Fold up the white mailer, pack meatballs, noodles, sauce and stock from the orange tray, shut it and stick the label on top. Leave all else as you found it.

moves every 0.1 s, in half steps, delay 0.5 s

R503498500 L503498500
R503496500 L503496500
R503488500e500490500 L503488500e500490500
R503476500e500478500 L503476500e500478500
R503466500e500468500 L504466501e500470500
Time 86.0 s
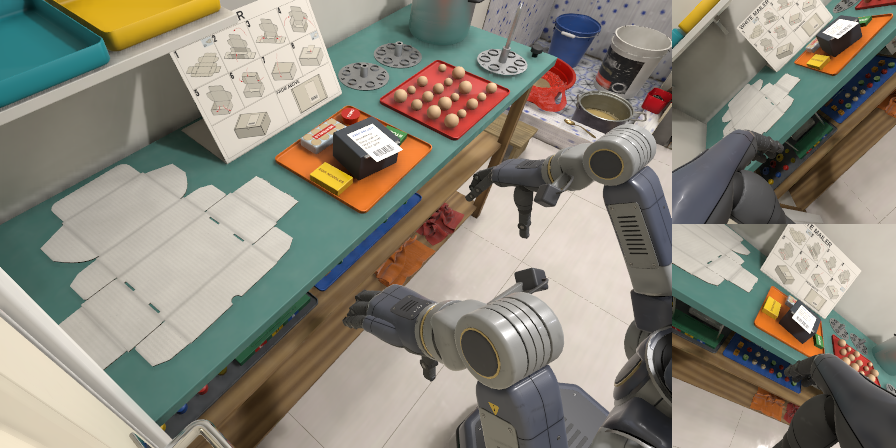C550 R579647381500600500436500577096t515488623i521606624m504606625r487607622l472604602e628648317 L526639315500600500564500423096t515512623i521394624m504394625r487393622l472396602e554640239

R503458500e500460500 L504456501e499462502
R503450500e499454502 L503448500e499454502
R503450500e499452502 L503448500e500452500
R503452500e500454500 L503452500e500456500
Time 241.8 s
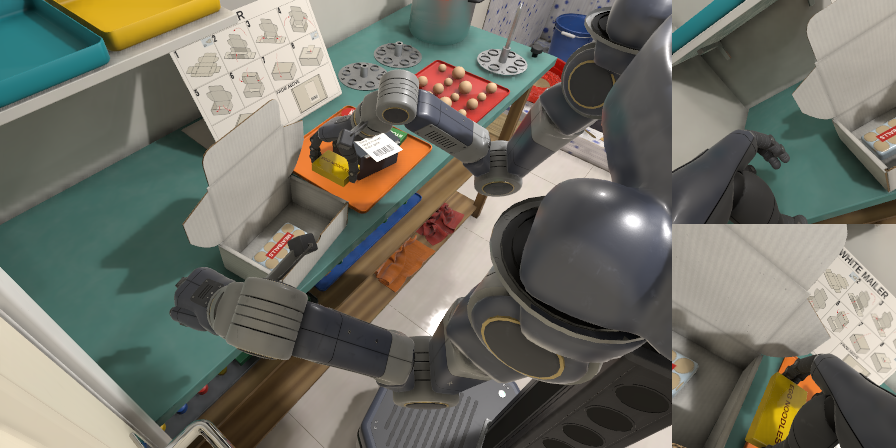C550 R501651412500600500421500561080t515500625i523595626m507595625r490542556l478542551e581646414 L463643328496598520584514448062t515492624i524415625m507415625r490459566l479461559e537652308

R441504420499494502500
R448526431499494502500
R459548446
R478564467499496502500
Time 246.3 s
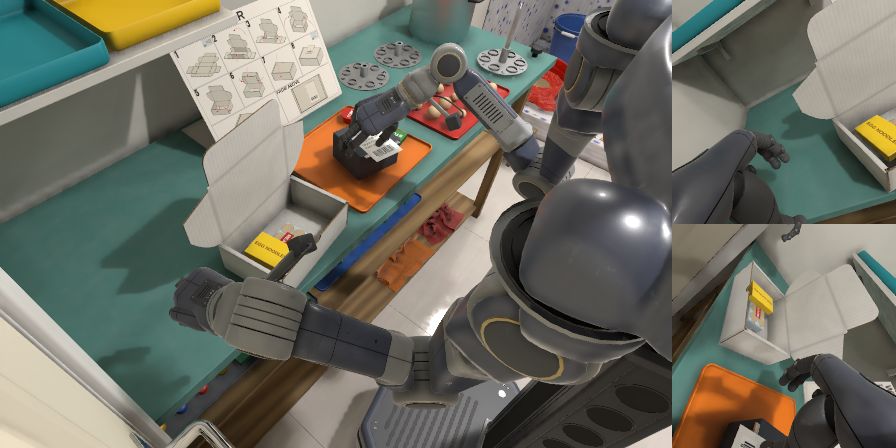C550 R521651437471592525418490444067t515506625i523587625m506588625r490540566l479539560e611649413 L463643328496598520584514448062t515492624i524415625m507415625r490459566l479461559e537652308

R490496585512464505500
R487498585512466505500
R485502584515466504500
R485508584515466504500
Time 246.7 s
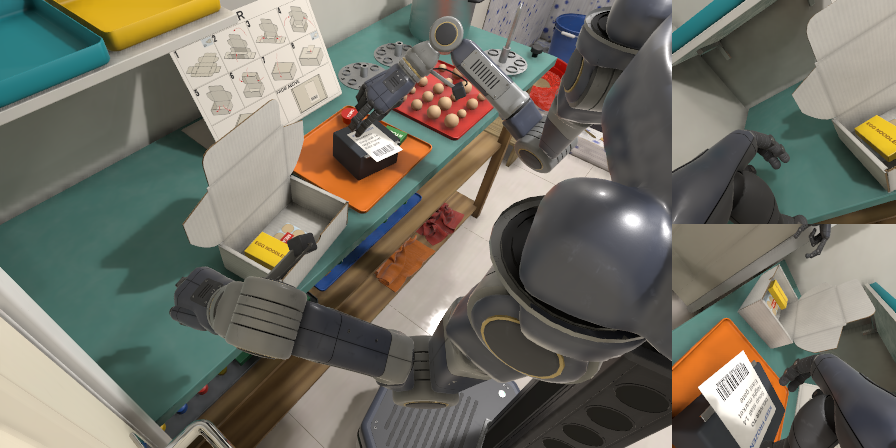C550 R523650456462589525436495423067t515506625i523587625m506588625r490540566l479539560e613639430 L463643328496598520584514448062t515492624i524415625m507415625r490459566l479461559e537652308

R486522579513466503500
R488538571514466501500
R492548553513470503500
R497554532510478503500
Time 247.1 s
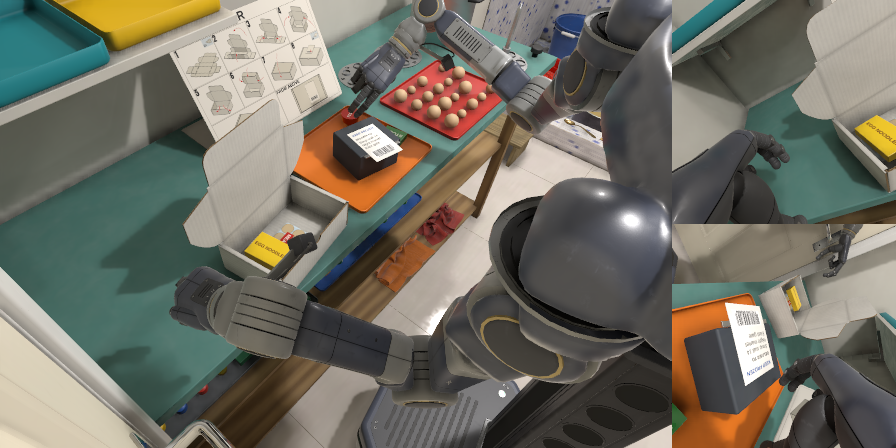C550 R519650476453586521460501408067t515506625i523587625m506588625r490540566l479539560e606627444 L463643328496598519584514448062t515492624i524415625m507415625r490459566l479461559e537652309

R501544514507486501500
R503520503
hold
hold
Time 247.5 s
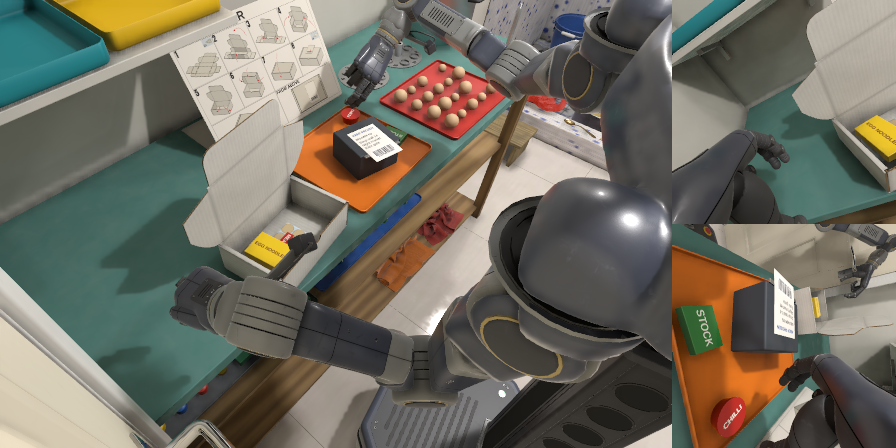C550 R516658491446582516484509402067t515506625i523587625m506588625r490540566l479539560e593614452 L463643328496598519584514448062t515492624i524415625m507415625r490459566l479461559e537653308

hold
hold
hold
R501498496
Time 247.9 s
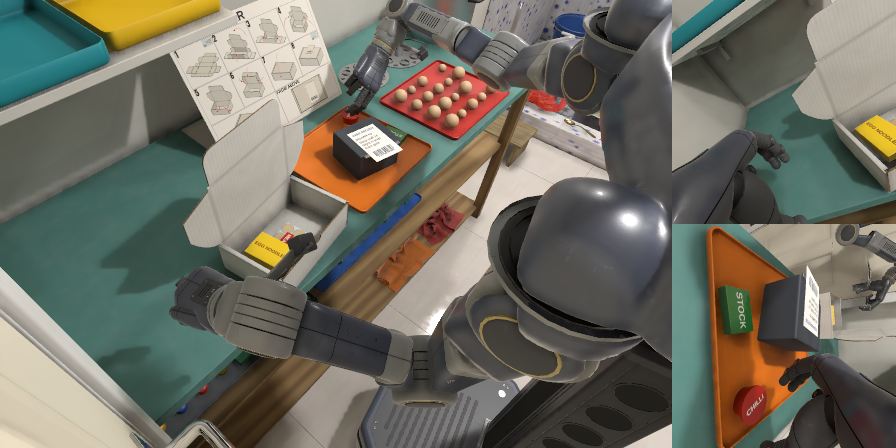C550 R516663493444582515491511401067t515506625i523587625m506588625r490540566l479539560e589613452 L463643328496598520584514448062t515492624i524415625m507415625r490459566l479461559e537653308

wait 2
R500498497
hold
R500502497
R501516498
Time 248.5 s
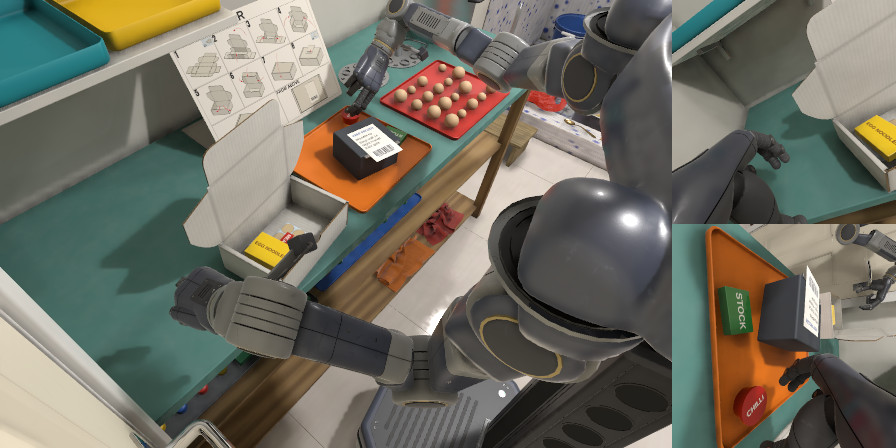C550 R516664493445582515490512401067t515506625i523587625m506588625r490540566l479539560e589613452 L463643328496598519584514448062t515492624i524415625m507415625r490459566l479461559e537653308

R504532498
R503532497
R501526498
R501522498
R501520496
R501512496
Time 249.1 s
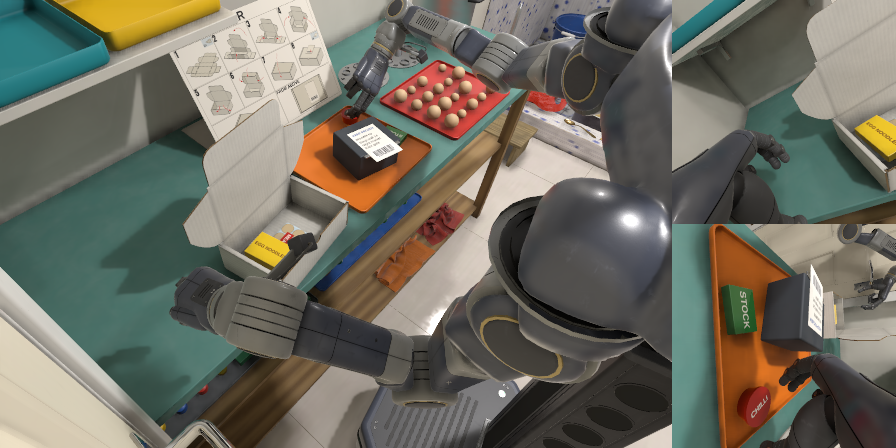C550 R516668493445582515491511401067t515506625i523587625m506588625r490540566l479539560e588614452 L463643328496598519584514448062t515492624i524415625m507415625r490459566l479461559e537653308

hold
hold
Rt500504500i500496500m500496500
Rm500495500
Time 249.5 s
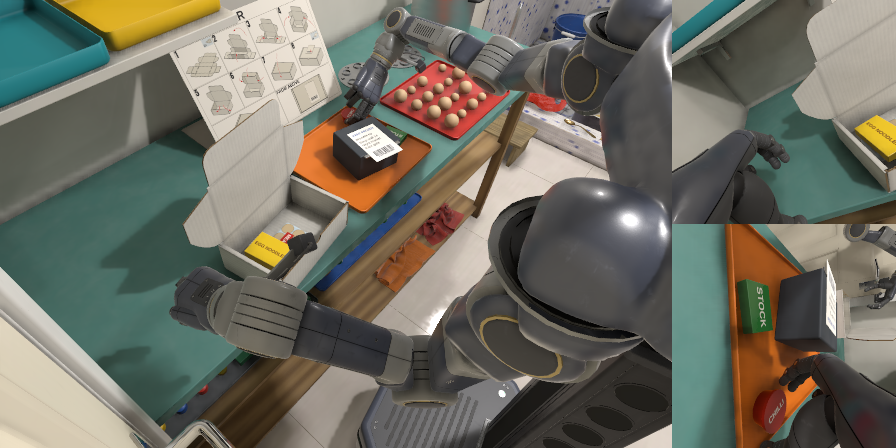C550 R516673493444582515491511401067t515506625i523587625m506588625r490540566l479539560e586614451 L463643328496598519584514448062t515492624i524415625m507415625r490459566l479461559e537653308

Rt500504500i500496500m500495500
Rt500504500i500495500m500495500
Rt500504500i500495500m500495500
Rt500504500i500495500m500495500
Rt500504500i500495500m500495500
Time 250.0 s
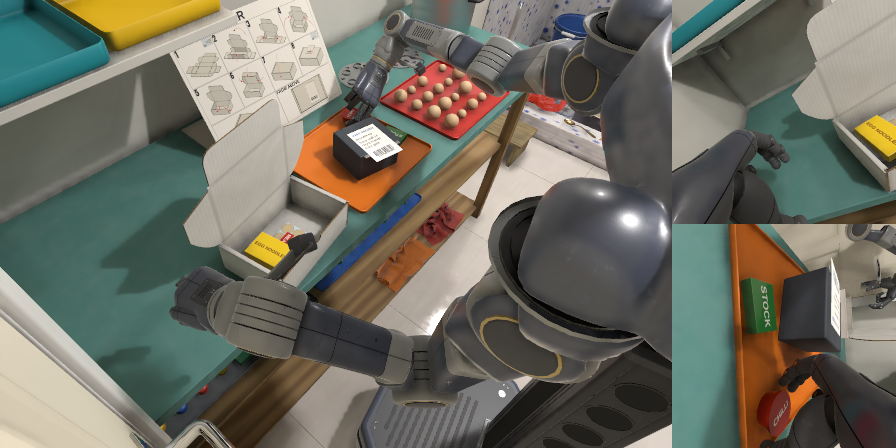C550 R516674493445582515491512401061t515509625i523584625m506584625r490540566l479539560e585614451 L463643328496598519584514448062t515492624i524415625m507415625r490459566l479461559e537653308

Rt500504500i500495500m500495500
Rt500499500i500495500m500499500
Rt500501500i500499500m500499500
Rt500506499i500499499m500497499
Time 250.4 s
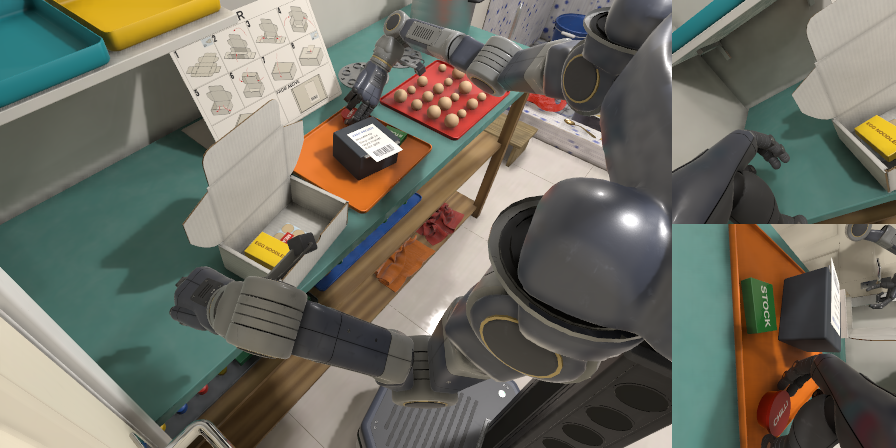C550 R516674493445582515490512401051t515513625i523579625m506578625r490540566l479539560e585614451 L463643328496598519584514448062t515492624i524415625m507415625r490459566l479461559e537653308

Rt500511499i500497500m500495499r500500497l500500498
Rt501513498i500495499m500494498l501500497
Rr500500497
Rt501512498i499493499m500492498r500500497l501501497
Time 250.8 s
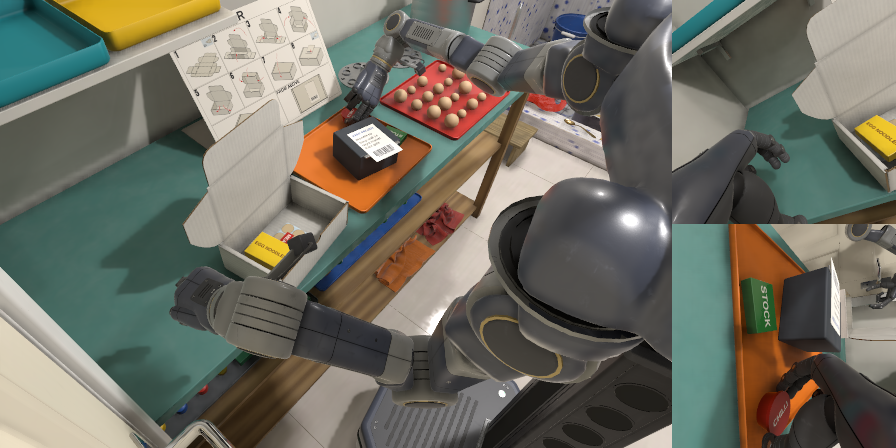C550 R516674493445582515490512401048t515513625i523574626m506576626r490540566l479539560e585614451 L463643328496598519584514448062t515492624i524415625m507415625r490459566l479461559e537653308

Rr500500497
Rr500500497l500500498
R500492497r500500497l500500498
R499468494500504500500e520498504
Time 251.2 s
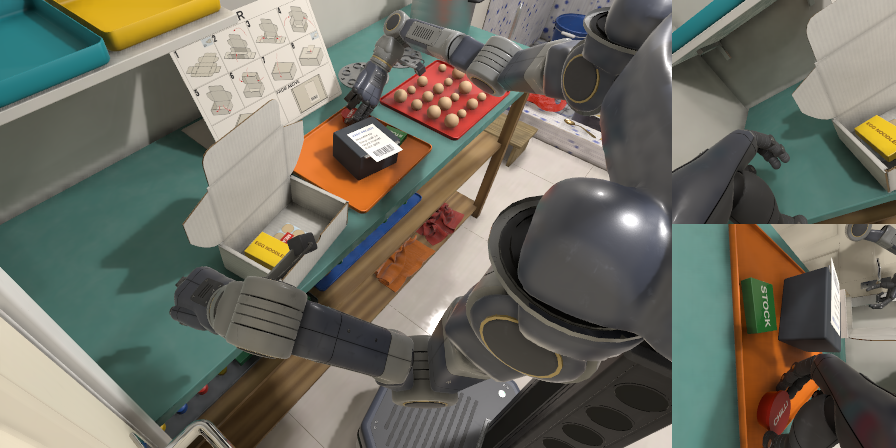C550 R516674493445582515490512401044t516516624i524574625m506575625r490540563l479539557e585614451 L463643328496598519584514448062t515492624i524415625m507415625r490459566l479461559e537653308

R499444489500508500500t500513499i500495499m500494499r500501498l500501498
R500440474500518500500
R496442461500530500500
R494448451500534500500r499501499l500501499
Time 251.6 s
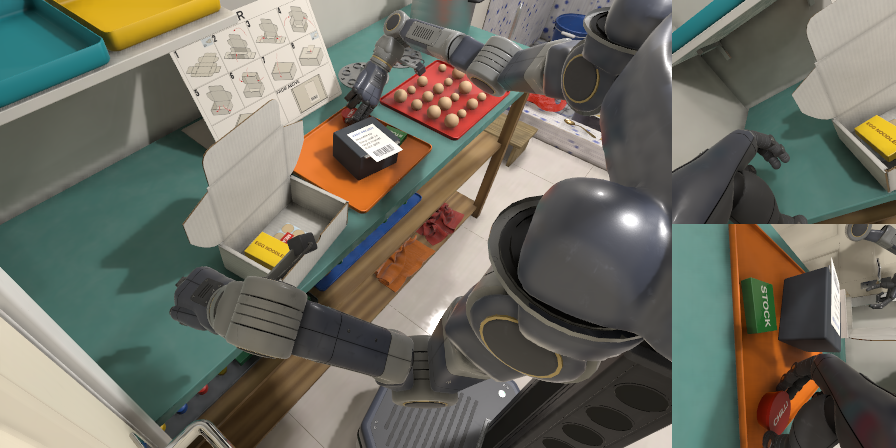C550 R516674493445582515491512401044t516515624i523574625m507574625r490540559l479540554e585614451 L463643328496598519584514448062t515492624i524415625m507415625r490459566l479461559e537653308

R490450443502536501500
R487454437500538503500
R488456436499538502500t501512498m499493498r500501499
R487458435500536500500e519524477
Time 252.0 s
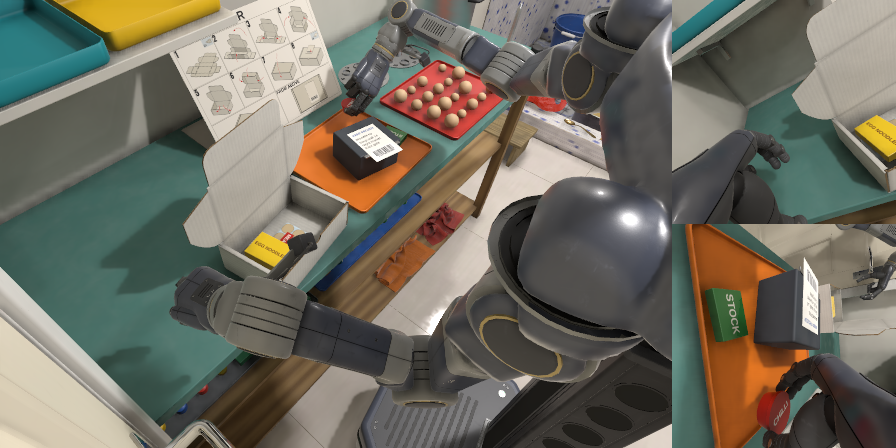C550 R515662489448582523476512404044t515516624i524574625m507575626r490541558l479541552e597620449 L463643328496598519584514448062t515492624i524415625m507415625r490459566l479461559e537652308

R485462433500536500500
R485468430499538502500
R483472429499538502500
R480476429500536500500
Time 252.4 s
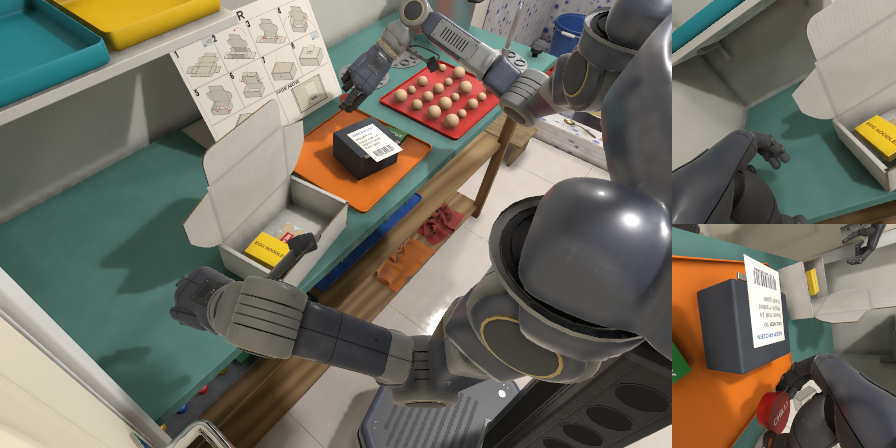C550 R513652476456582537450512414044t515516624i524574625m507575626r490542557l478542552e606629442 L463643328496598519584514448062t515492624i524415625m507415625r490459566l479461559e537652308

R479480428498536499500
R479484428498538499500
R478488430500538500500
R478492430502538501500
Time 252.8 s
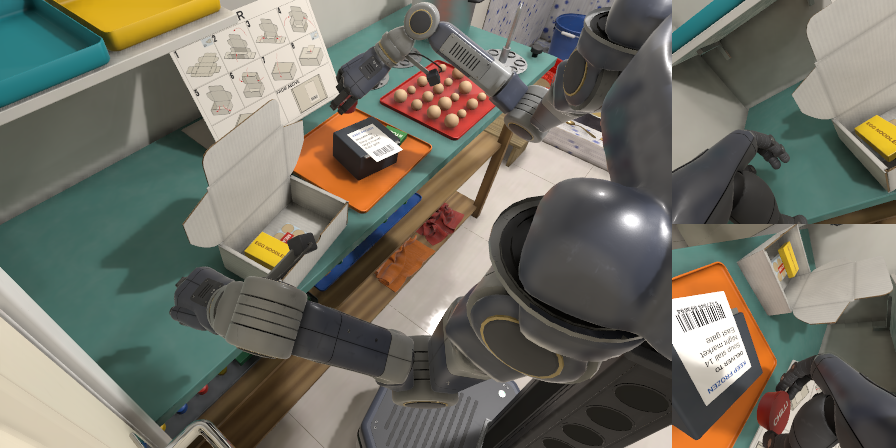C550 R510645462468581548427512432044t516516624i524574625m506575625r490542556l478542551e607634437 L463643328496598519584514448062t515492624i524415625m507415625r490459566l479461559e537652308

R476494428499538502500
R475496430499538502500
R473498432502538501500e426488496
R473500432500538500500e420484494
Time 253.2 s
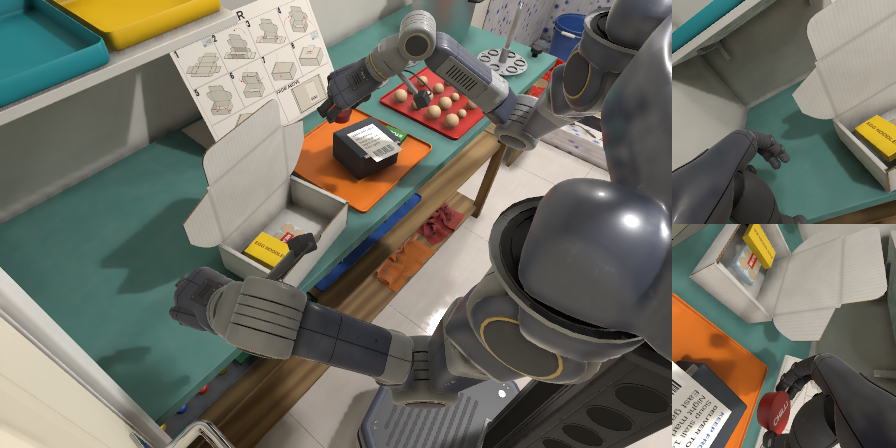C550 R506641447483582555411512455044t516516624i524574625m506575625r490542556l478542551e599637434 L463643328496598519584514448062t515492624i524415625m507415625r490459566l479461559e537652308

R475502433500538500500
R475504433500538500500
R473506432500538500500
R476512431500538500500
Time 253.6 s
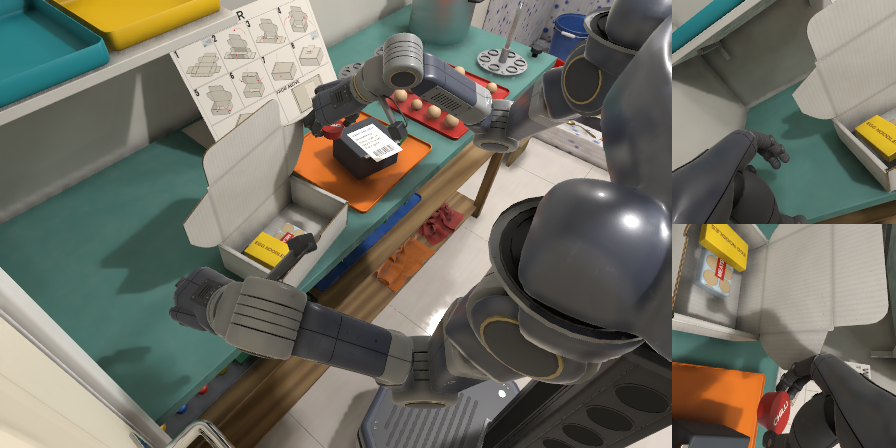C550 R501640431499582558402512483044t516516624i524574625m506575625r490542556l478542551e585637433 L463643328496598519584514448062t515492624i524415625m507415625r490459566l479461559e537652308

R477516434500538500500
R477526440499536502500
R481538448500536503500
R486554463500532500500
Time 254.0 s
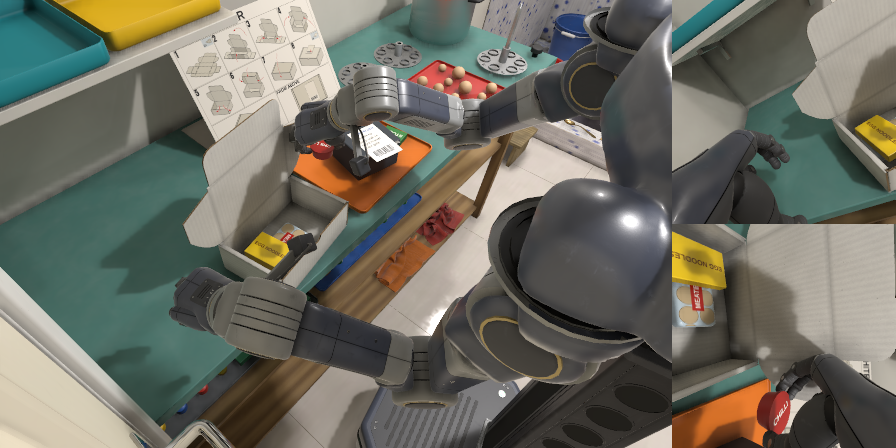C550 R496642416517581555401512512044t516516624i524574625m506575625r490542556l478542551e566633426 L463643328496598519584514448062t515492624i524415625m507415625r490459566l479461559e537652308

R492568478500528500500
R497578487499518502500e507514479
R501578496
R502566501
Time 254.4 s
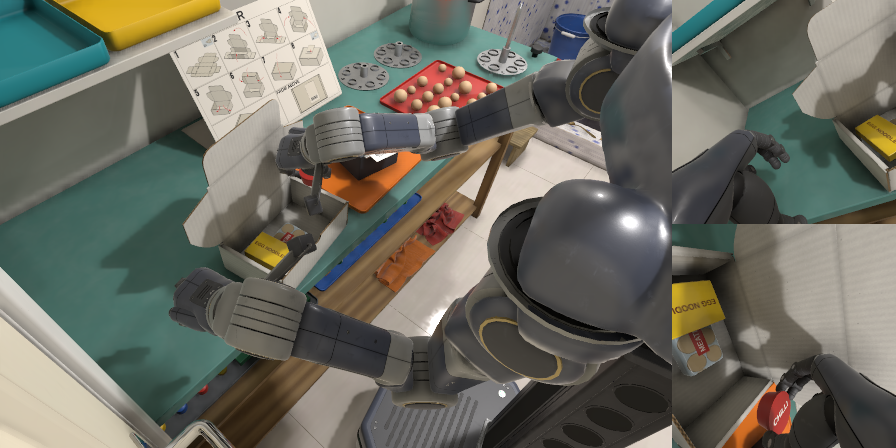C550 R491648402532582548409511540044t516516624i524574625m506575625r490542556l478542551e553631414 L463643328496598520584514448062t515492624i524415625m507415625r490459566l479461559e537652308

R502548501
R503534500
R503526500
R502514501
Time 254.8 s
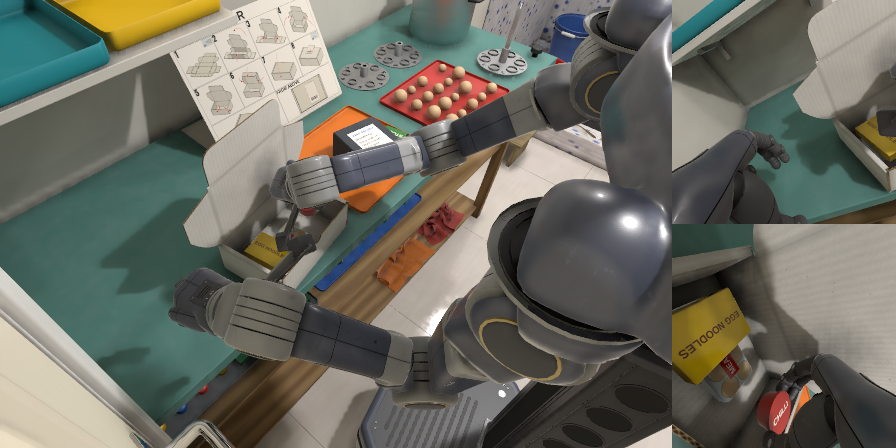C550 R490665399538582543416512553044t516516624i524574625m506575625r490542556l478542551e554634409 L463643328496598520584514448062t515492624i524415625m507415625r490459566l479461559e537652308

hold
R503498500
hold
hold
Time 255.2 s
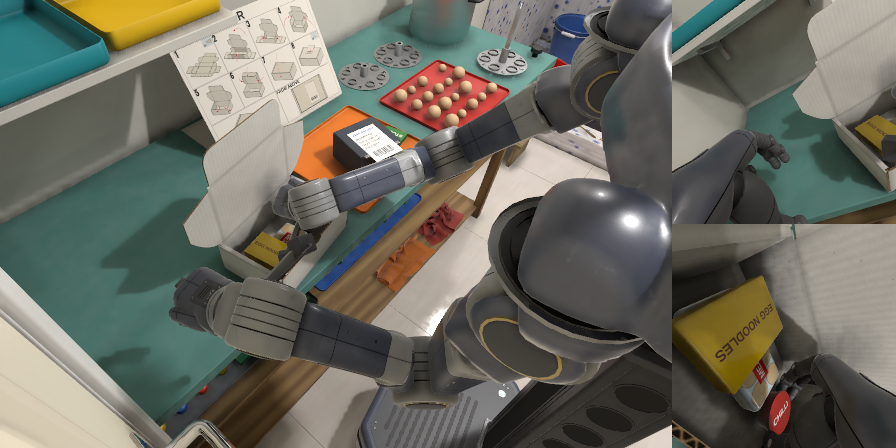C550 R490674399538582543416511552044t516516624i524574625m506575625r490542556l478542551e557637408 L463643328496598520584514448062t515492624i524415625m507415625r490459566l479461559e537652308

hold
hold
R503498503
hold
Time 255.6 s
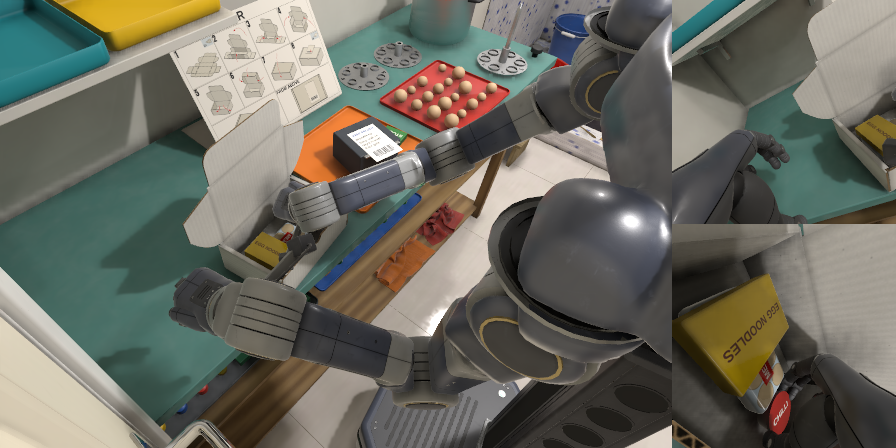C550 R490674399538582543415511552044t516516624i524574625m506575625r490542556l478542551e557637408 L463643328496598520584514448062t515492624i524415625m507415625r490459566l479461559e537652308

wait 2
Re492492509
Re482476524
Re474462535
Re471456538
Re469452534
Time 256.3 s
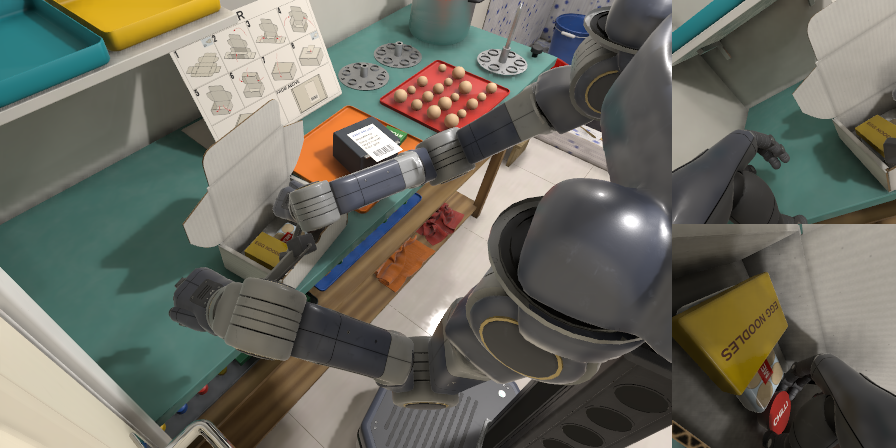C550 R490674399538582543415511552044t516516624i524574625m506575625r490542556l478542551e557637408 L463643328496598520584514448062t515492624i524415625m507415625r490459566l479461559e537652308

Ri499494499m501494499e467448530
R501498498e468444526
Re468440520
Re468438517
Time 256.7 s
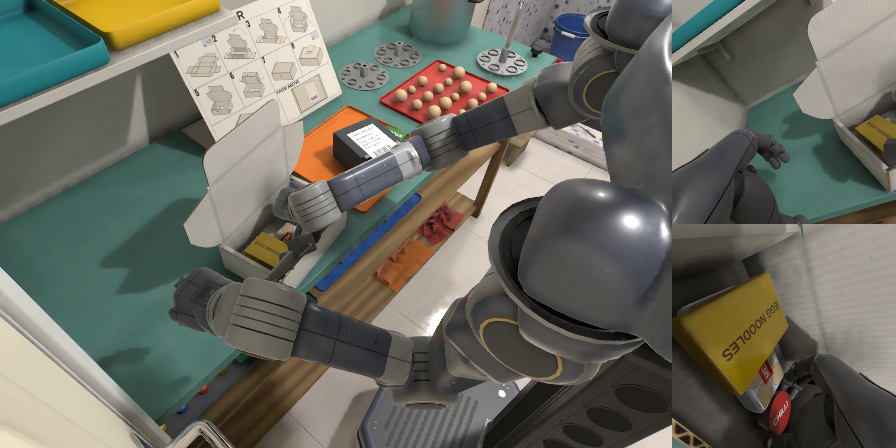C550 R490674399538582544415511552044t516516624i524574625m506575625r490542556l478542551e553630415 L463643328496598520584514448062t515492624i524415625m507415625r490459566l479461559e537652308

Re467436512
Re469436506
Re470434499
Re478454495
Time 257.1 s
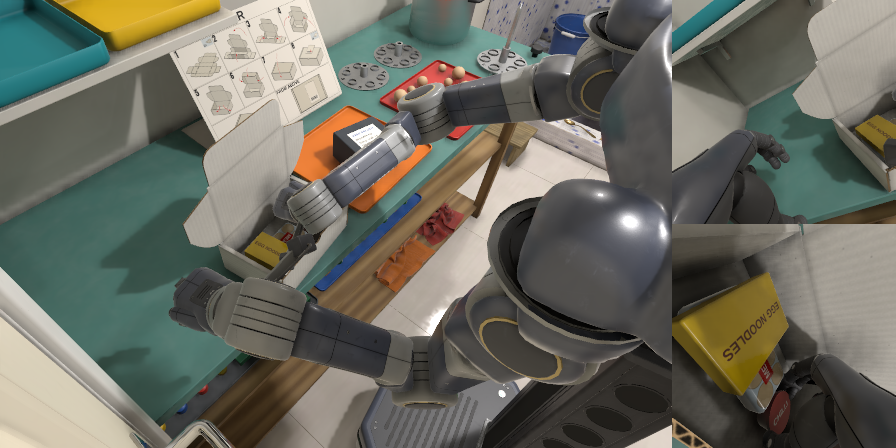C550 R490674399538582544415511552044t516516624i524574625m507575626r490542556l478542551e546618421 L463643328496598520584514448062t515492624i524415625m507415625r490459566l479461559e537652308

hold
R503498500
hold
hold
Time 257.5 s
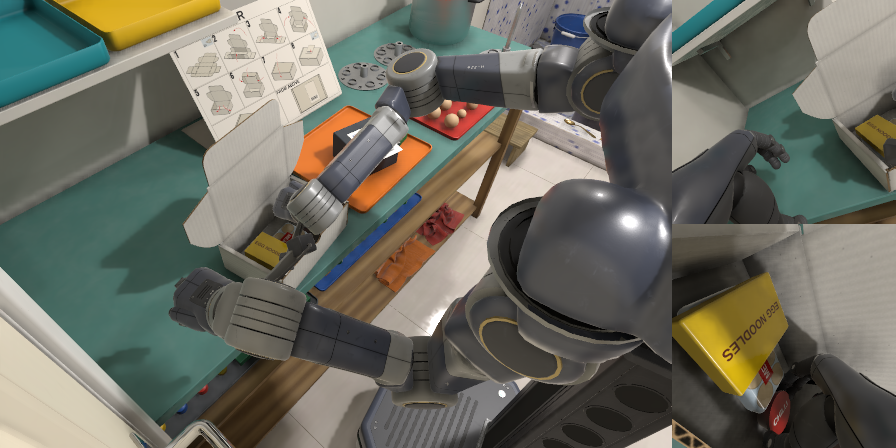C550 R490674399538582544415511552044t516516624i524574625m507575626r490542556l478542551e539603422 L463643328496598520584514448062t515492624i524415625m507415625r490459566l479461559e537652308

Rt500510499i499495499m499495498
Rt500504500i500498500m500498500
Rt500499500i500501500m500501500
Rt500498500i500502500m501502500
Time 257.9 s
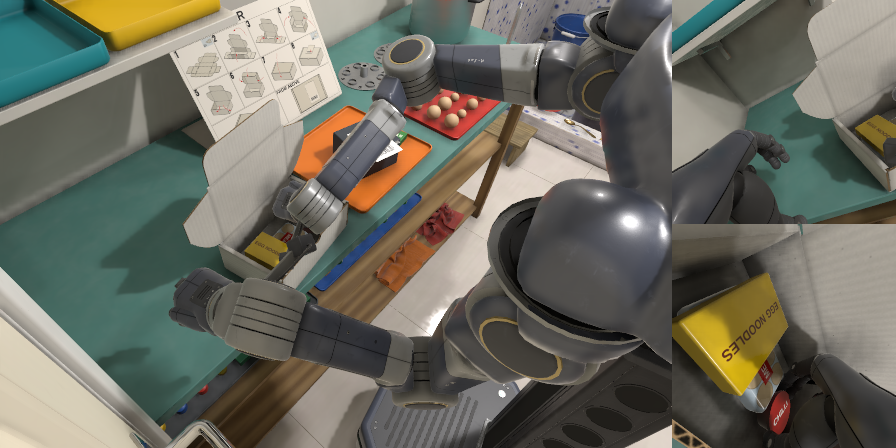C550 R490674399538582543415511552044t516516624i524574625m507575626r490542556l478542551e538601422 L463643328496598520584514448062t515492624i524415625m507415625r490459566l479461559e537652308

Rt500497500i500503500m500503500
Rt500496500i500504500m500504500
Rt500495500i500508500m500508500r500498503l500499503
Rt500497500m499506500r500498506
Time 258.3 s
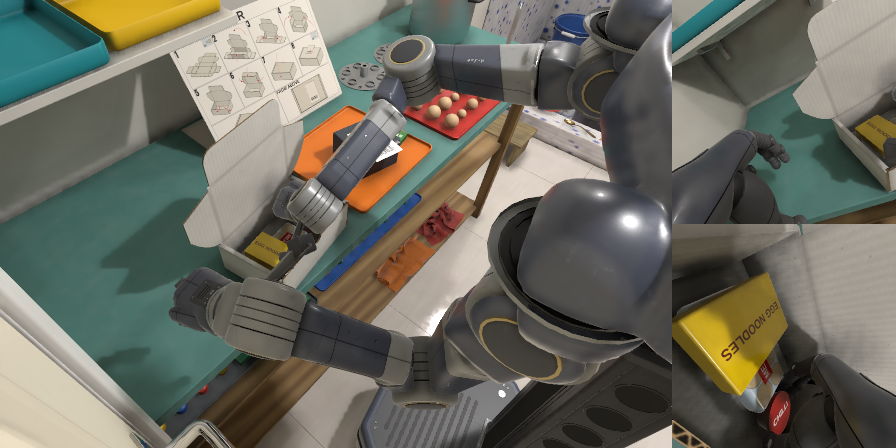C550 R490674399538582543415511552046t515514625i524574625m507575626r490542556l478542551e538601422 L463643328496598520584514448062t515492624i524415625m507415625r490459566l479461559e537652308

Rt500499500r500500505l501497504
Rr500500503l501498503
R503494500r500500502l501499503
R503462500r500500502
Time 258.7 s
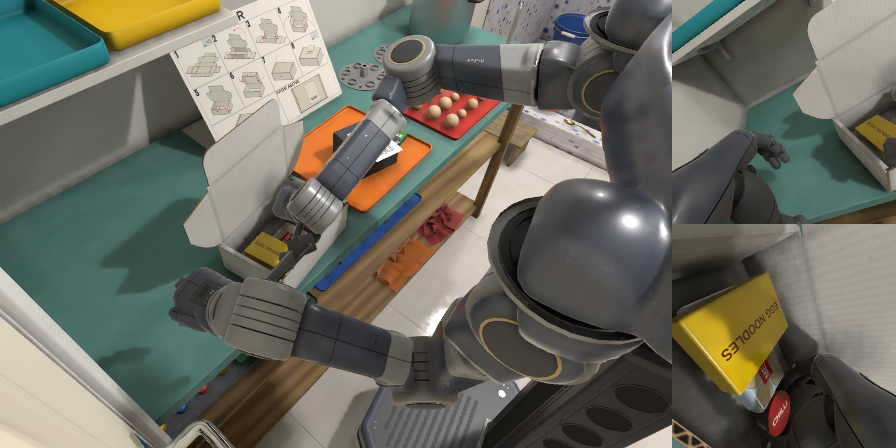C550 R490674399538582543415511552056t515510624i524580625m507581626r490542557l478541552e538601422 L463643328496598520584514448062t515492624i524415625m507415625r490459566l479461559e537652308

R503424503r500500502l500500502e497458516
R513414513500492500500r500500502e506450531
R523426522500484500500l500500502
R520456517500488500500r500500501e526504534
